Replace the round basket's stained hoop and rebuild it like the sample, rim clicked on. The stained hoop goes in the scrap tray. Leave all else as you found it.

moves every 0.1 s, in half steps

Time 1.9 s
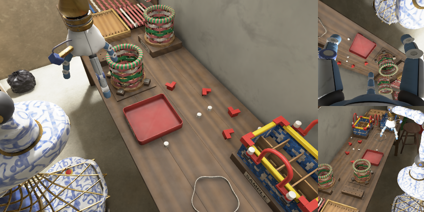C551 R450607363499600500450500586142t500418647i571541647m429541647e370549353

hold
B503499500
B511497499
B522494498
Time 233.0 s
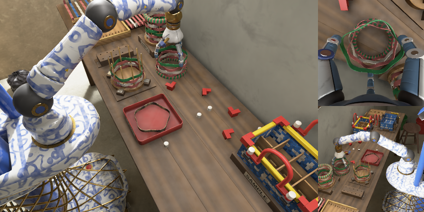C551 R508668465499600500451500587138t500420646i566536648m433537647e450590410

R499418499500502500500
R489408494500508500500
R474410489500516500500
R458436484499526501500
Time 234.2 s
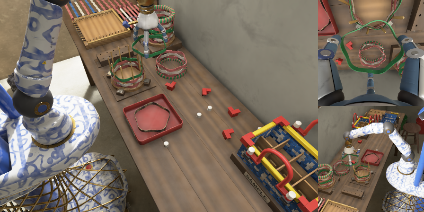C551 R480646453500600500514500599138t500420646i566536647m433537647e426563397

R446500479499536501500
R446498479499536501500
R446498479501534501500
R446500479501536501500
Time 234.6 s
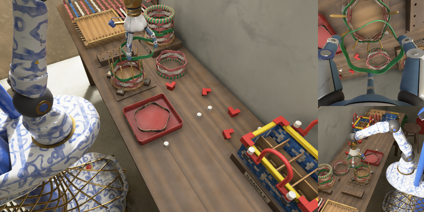C551 R468646448500600500540500592138t500420646i566536647m433537647e418557392

R447500477499536501500
R446500479499536501500
R450500480500534500500
R461498484500526500500
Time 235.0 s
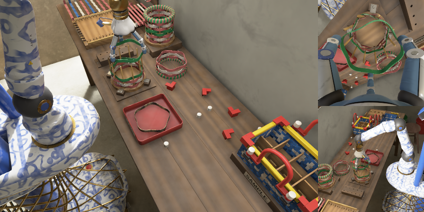C551 R457646444501600500563500578138t500420646i566536647m433537647e410553385

R474500489499516501500t500516504m530488504
R486500494499508501500
hold
hold
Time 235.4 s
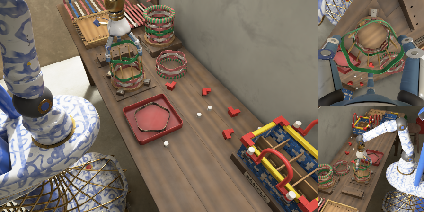C551 R454646443500600499567500574138t500420646i566536647m433537647e408552383

hold
R501508501501500501500t500520504i465485503m534486504
R501516504i464484503m535486504
R501518504m536485504
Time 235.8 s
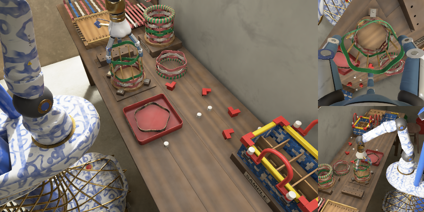C551 R454649443500600500567501574138t500421646i566536647m433537647e409553384

R500516500
R500514500
R500514500
R500518500
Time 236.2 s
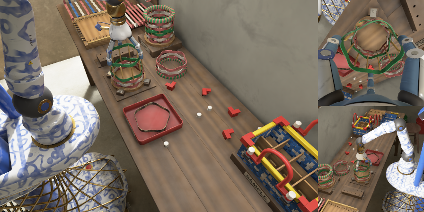C551 R454651443499600499567501574138t500421646i566536647m433537647e410553385

R500518500
R500516500
R500516500
R500512500
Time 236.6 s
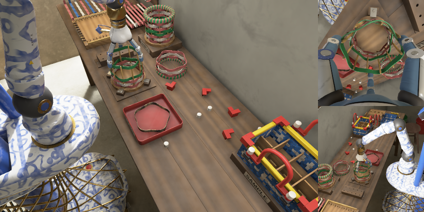C551 R454655443500600499567501574138t500421646i566536647m433537647e410553386

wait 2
Rt500515504i473488504m527489505
Rt500505502i491496503m509497503
Rt500499500i501500500m499500500
R501504501t500499500i501501500m499501500
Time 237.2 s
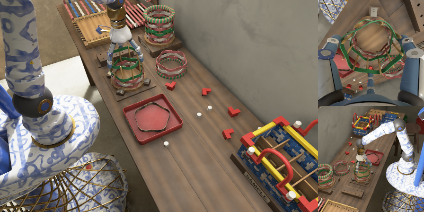C551 R454655443500600499567501574141t500420646i567537647m432538647e410554387

R506502500501496501500t500499500i501501500m499501500
R507500499499494499500t500498500i501501500m499501500
R510500499499492496500t500495499i504503499m496503498
R511500498499492496500t500490494i510508494m491506494
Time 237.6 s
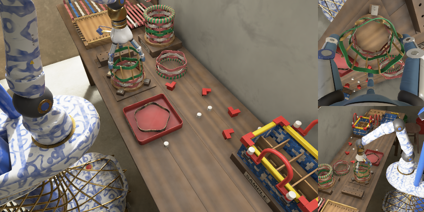C551 R456655443501600498564501577142t500416646i570539647m430539647e411554387

R513502496497492497500t500485490i516512489m487509491
R510502499499494499500t500490493
R506500500499496499500i507504494
Rt500501500i501500499
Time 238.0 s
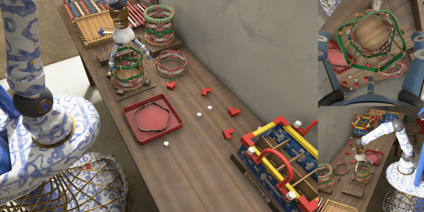C551 R458656443503600497560501580142t500403637i585549637m418547639e411554388

Rm499501499
hold
Rt500504503i497498502m503499502
R499500499500500497500t500509507i492496506m508496506
R499500499500500494500t500510507i489494508m511494508
